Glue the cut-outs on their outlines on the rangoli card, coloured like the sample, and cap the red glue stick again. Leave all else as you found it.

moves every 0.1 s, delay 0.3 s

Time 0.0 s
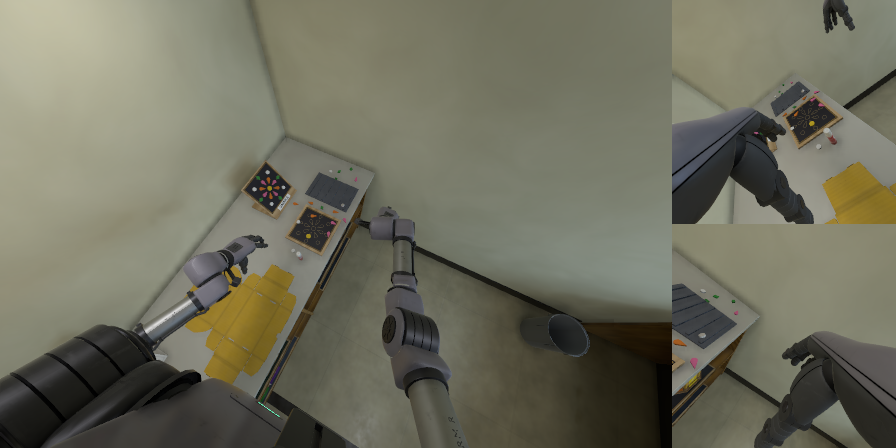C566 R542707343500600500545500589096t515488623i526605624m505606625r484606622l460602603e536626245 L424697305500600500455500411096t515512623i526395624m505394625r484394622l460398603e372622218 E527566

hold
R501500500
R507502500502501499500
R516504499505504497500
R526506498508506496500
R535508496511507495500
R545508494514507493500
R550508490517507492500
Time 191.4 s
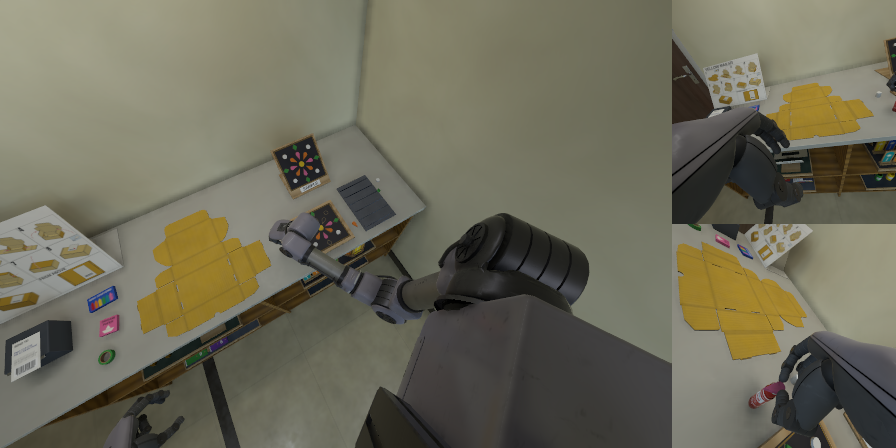C564 R452700326500600500406500535004t515531609i522555610m505544563r488542556l472539551e537652268 L404662210523594526577499436050t515486624i523421625m505421625r489459566l473462559e475641135 E440565

R530508540500496500500
R536515547500495500500
R537520547500496500500
R533522544500496500500i499492495m500501499r500501500l500501500
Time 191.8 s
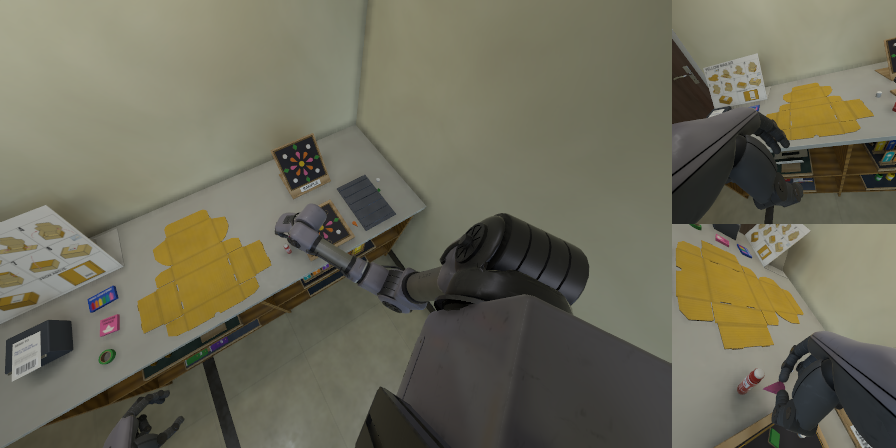C564 R460700336500600501405500531004t515531609i522555610m505544563r488542556l472539551e545653280 L404662210523594526577500436050t515486624i523421625m505421625r489459566l473462559e475641135 E440565

R530522540500496500500
R522517529500497500500
R515513519
R507508509
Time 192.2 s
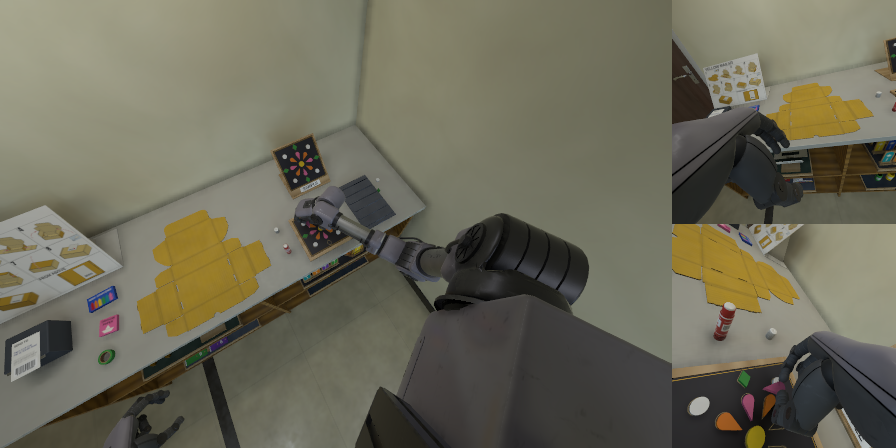C564 R474709355500600500403500524005t515531609i522555610m505545563r488543556l472540551e557649298 L404662210523594526577500436050t515486624i523421625m505421625r489459566l473462559e475641135 E440565

hold
hold
hold
hold
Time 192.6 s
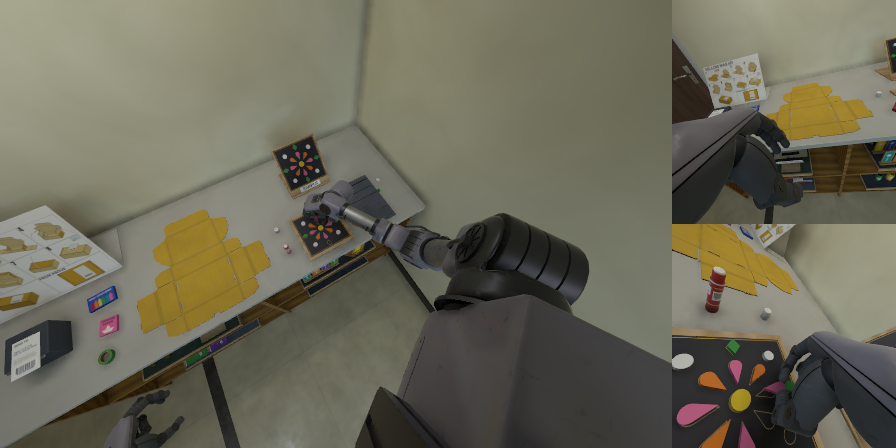C564 R478713360500600500403500523005t515531609i522555610m505545562r488543556l472540551e559647302 L404662210523594526577500436050t515486624i523421625m505421625r489459566l473462559e475641135 E440565

R499505499500492500500
R498509498500485501500
R498509499500488501500
R499507499
R500507499
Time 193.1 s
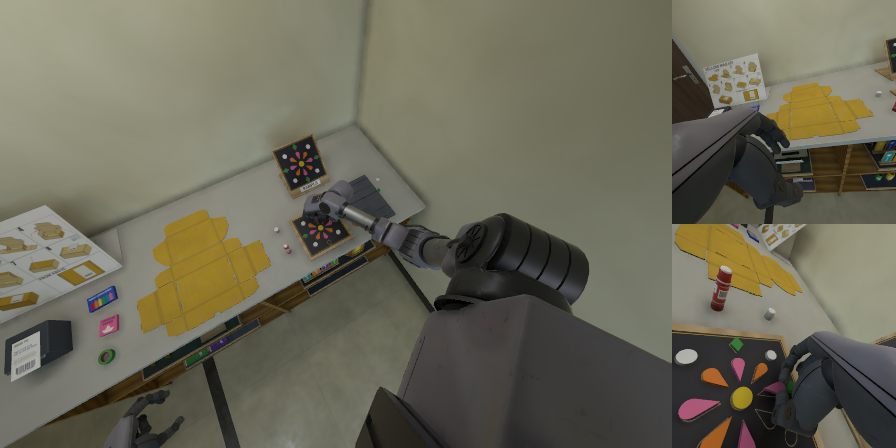C564 R478715360500600500401500513005t515531609i522555610m505545562r488543556l472540551e557647304 L404662210523594526577500436050t515486624i523421625m505421625r489459566l473462559e475641135 E440565

R500506499
hold
hold
hold
